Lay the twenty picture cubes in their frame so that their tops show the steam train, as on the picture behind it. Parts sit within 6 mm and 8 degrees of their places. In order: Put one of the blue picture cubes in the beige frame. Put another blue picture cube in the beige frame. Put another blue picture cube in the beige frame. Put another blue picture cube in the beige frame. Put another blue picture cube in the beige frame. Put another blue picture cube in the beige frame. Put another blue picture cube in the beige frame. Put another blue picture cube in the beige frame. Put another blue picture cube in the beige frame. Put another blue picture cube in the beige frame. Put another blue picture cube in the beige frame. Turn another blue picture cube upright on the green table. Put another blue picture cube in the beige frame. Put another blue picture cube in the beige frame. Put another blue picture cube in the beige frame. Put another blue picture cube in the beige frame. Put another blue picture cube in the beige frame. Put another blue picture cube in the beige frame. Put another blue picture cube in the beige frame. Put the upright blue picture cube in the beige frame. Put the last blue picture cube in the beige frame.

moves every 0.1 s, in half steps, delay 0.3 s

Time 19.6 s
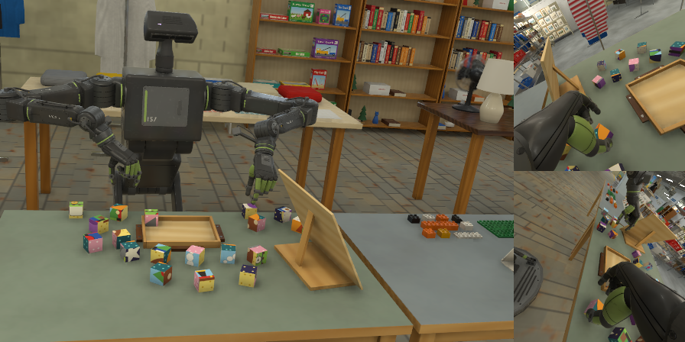C519 R415660655500600500600500496033t515514624i515580625m506544575r490540566l479539560e318612673 L521658649481598492461500592034t515487625i515420626m506456574r490460566l479461559e558607742

L608498516508430492500
L608498510510430494500
L608498504510430494500e493496462
L604500490510430496500e485494442
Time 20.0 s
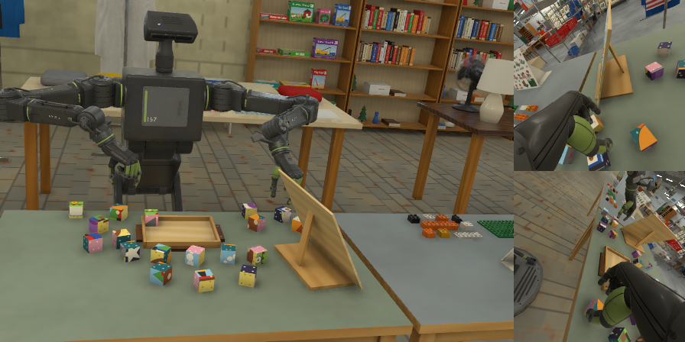C519 R415660655500600500600500496033t515514624i515580625m506544575r490540566l479539560e318612673 L545658653492599489420500560034t515487625i515420626m506456574r490460566l479461559e558606744

L601500474512430496500e474496417
L587500462512436498500e464500403
L565498455508448498500e456502401
L549498453506456500500e446502401
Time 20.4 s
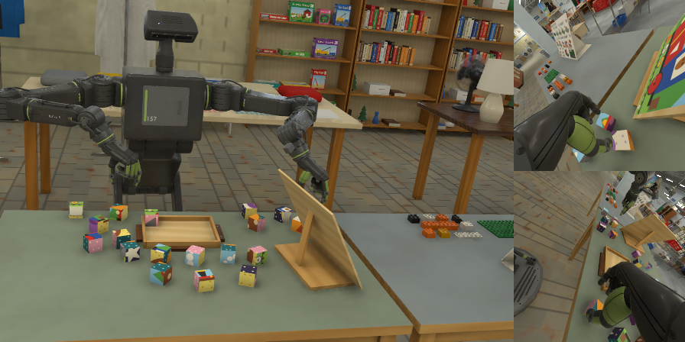C519 R415660655500600500600500496033t515514624i515580625m506544575r490540566l479539560e318612673 L569658651499600494401500511034t515487625i515420626m506456574r490460566l479461559e555605732

L535498461506464500500
L521498468504474500500
L508498482502486500500
L502498494500494500500
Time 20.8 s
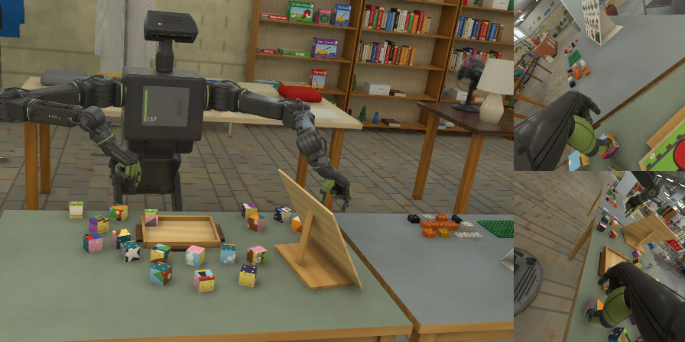C519 R415660655500600500600500496033t515514624i515580625m506544575r490540566l479539560e317612673 L581658642500600499403500477034t515487625i515420626m506456574r490460566l479461559e544606712

L500498500
hold
hold
hold
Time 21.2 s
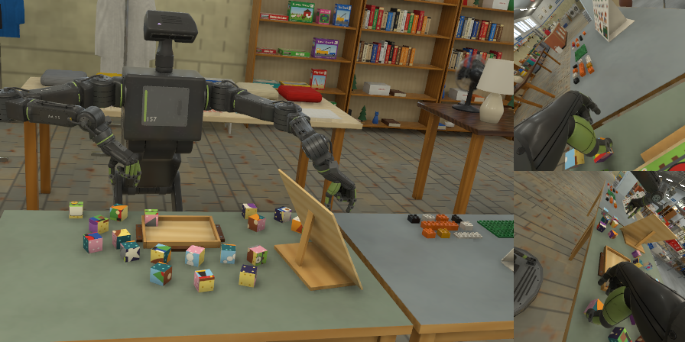C519 R415660655500600500600500496033t515514624i515580625m506544575r490540566l479539560e317612673 L583658639500600500405500470034t515487625i515420626m506456574r490460566l479461559e539606706

hold
hold
L498498502
hold
L498498502
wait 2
R498500496500510500500 L490500514498508498500
R496500488498522500500 L477502528494516498500
R494502484498532498500 L467504543490522498500
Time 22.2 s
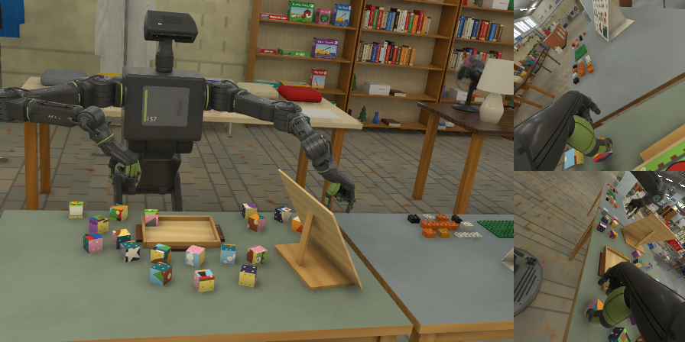C519 R415660655500600500600500496033t515514624i515580625m506544575r490540566l479539560e317612673 L582658639500600500404500470034t515487625i515420626m506456574r490460566l479461559e539606706

R494502480500540498500 L457506551488528500500
R493504474500548500500 L441508553486534500500e550498597
R491506464500558500500 L421512552482542500500
R489508460500564500500e506500492 L403512542480548502500
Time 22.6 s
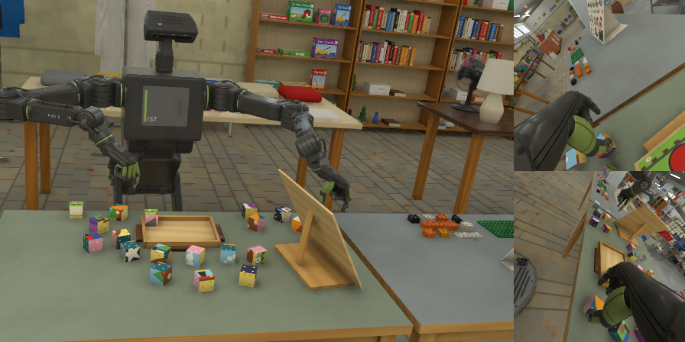C519 R414660652501600500597500478033t515514624i515580625m506544575r490540566l479539560e316612675 L577659645502600494401501483034t515487625i515420626m506456574r490460566l479461559e551607723

R489508460498568500500 L391506524480550506500
R489506460498570500500 L388502506480550508500
R489502458500570498500 L388504494480550508500
R489498458498570498500 L396508488482548508500
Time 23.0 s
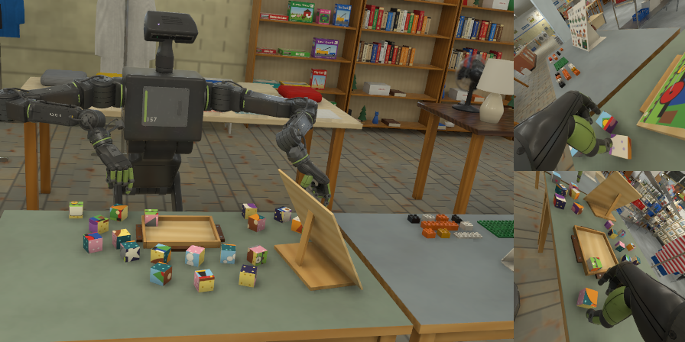C519 R412662644500600500579500438033t515514624i515580625m506544575r490540566l479539560e317613673 L559662654498598481401501515034t515487625i515420626m506456574r490460566l479461559e557607741

R489498460498570500500 L406516486484544510500e502504508
R489498462500570500500 L424520488486538510500e500506504
R491498462500568500500 L446516491490526508500
R491500460500568500500e555504463 L468512495496516506500
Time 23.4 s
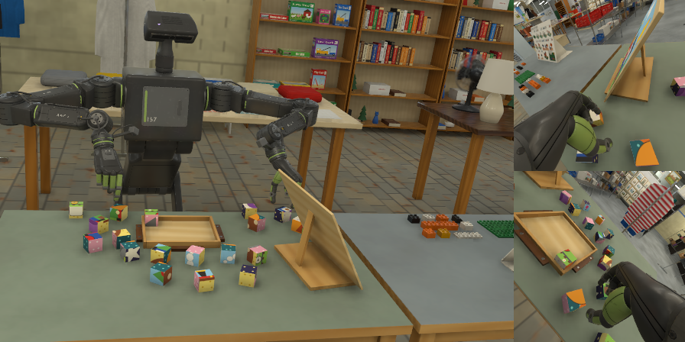C519 R410663635501600500537499407033t515514624i515580625m506544575r490540566l479539560e324616667 L536663652484594471413501549034t515487625i515420626m506456574r490460566l479461559e558610745

R489502460500570500500 L484504498498508502500
R489506464500566500500
R489514468500560500500 L498498502
R491518472498550502500 L498498502
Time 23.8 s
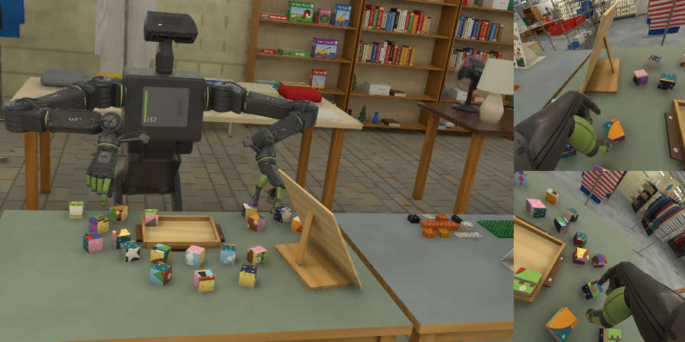C519 R407663626501600500486500401033t515514624i515580625m506544575r490540566l479539560e335617660 L525667650474592469423500564034t515487625i515420626m506456574r490460566l479461559e558611745

R492518480498536502500
R496512488500522500500
hold
R498500500500502500500
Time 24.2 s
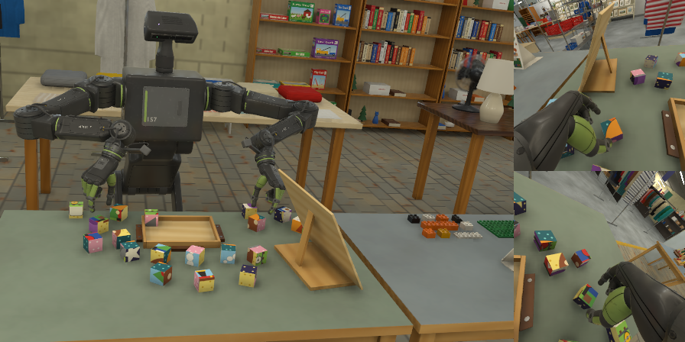C519 R406667618500600500447500415033t515514624i515580625m506544575r490540566l479539560e344621656 L525667650474592469423500564034t515487625i515420626m506456574r490460566l479461559e558611745

hold
hold
hold
R498512502500502500500
R496524502500504500500t500505500i500495500
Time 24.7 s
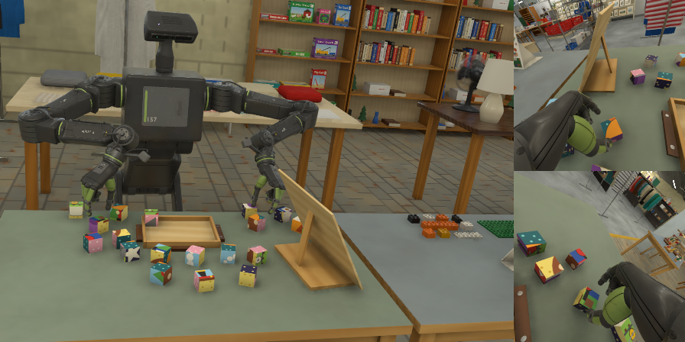C519 R405668617500600500441500419033t515514624i515580625m506544575r490540566l479539560e345622656 L525667650474591469423500564034t515487625i515420626m506456574r490460566l479461559e558611745

R496530502
R496530502498502498500i500495500e500506502
R496524502t500504500i500495500e498504502
R496512502t500504500i500495500
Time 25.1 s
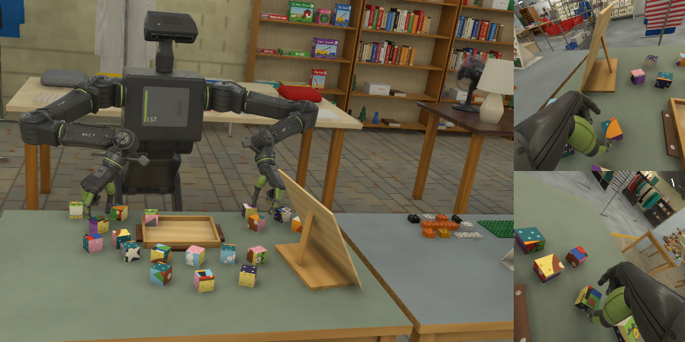C519 R405673617500600500440500420028t515517624i515577625m506544575r490540566l479539560e345624656 L525667650474592469423500564034t515487625i515420626m506456574r490460566l479461559e558611745

Rt500504500i500495500
R500500502t500501500i500499500
Rt500504499i500496499m500500498r500500498l500500498
R498498502m500500497r500500497
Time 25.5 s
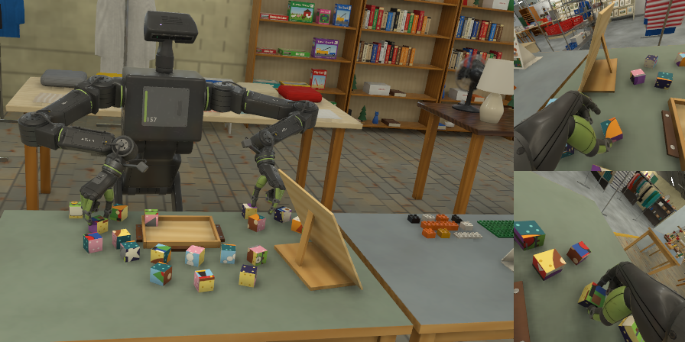C519 R405676617501600499439500421023t515520625i515573626m506544574r490540566l479539560e345625656 L525667650474591469423500564034t515487625i515420626m506456574r490460566l479461559e558611745

R498490502t500505499i500494499m500500497l501500497
R498480502m500500497r500500497
R500464502500500500500m500500497l501501498
R500452502500498500500r500501498
R506446502500490500500
R512446502500480500500
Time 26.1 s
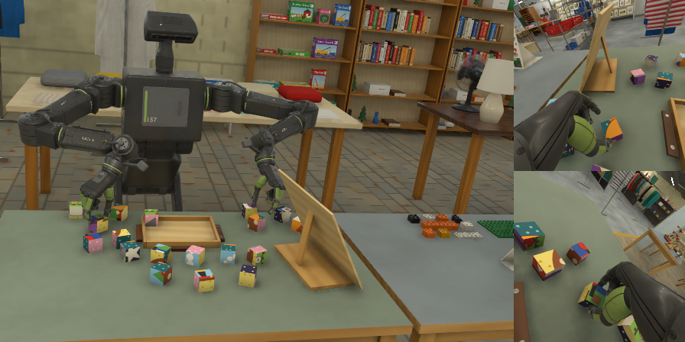C519 R404674618500600500439500421022t515521624i515572625m506544571r490540563l479539557e344623656 L525667650474592469423500564034t515487625i515420626m506456574r490460566l479461559e558611745

R520454504500464500500
R526468505500450502500
R532482505500438502500e476482508
R536494507500434500500e476486510
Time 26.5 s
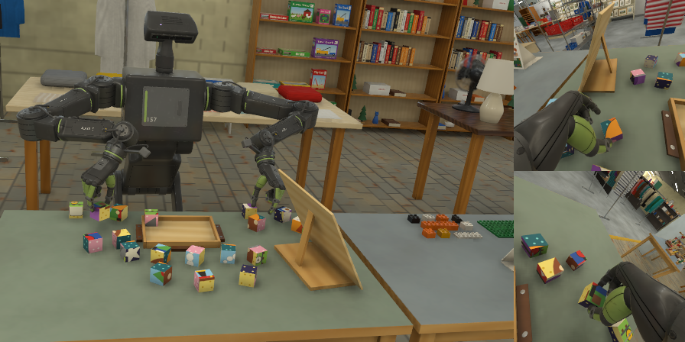C519 R406663618500600499448500414022t515521624i515572625m506544569r490541561l479540556e343619656 L525667650474591469423500564034t515487625i515420626m506456574r490460566l479461559e558611745

R538498507500432500500e474494511
R538498509500430500500e476494512
R538498509502430500500
R538498507502430500500
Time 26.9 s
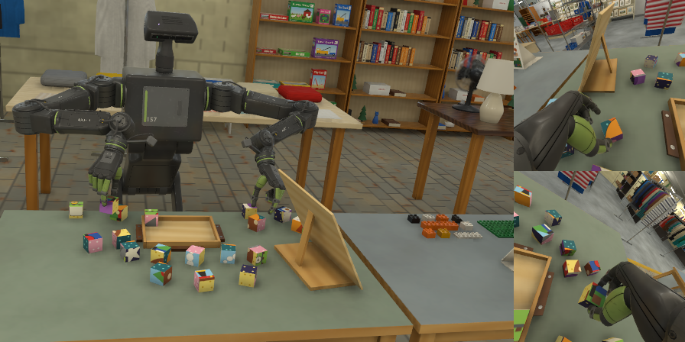C519 R414660619500600500492500400022t515521624i515572625m506544569r490541561l479540556e339616657 L525667650474591469423500564034t515487625i515420626m506456574r490460566l479461559e558611745

R538498507500432498500
R538498509500430498500
R538498509500430500500
R538498507500430500500
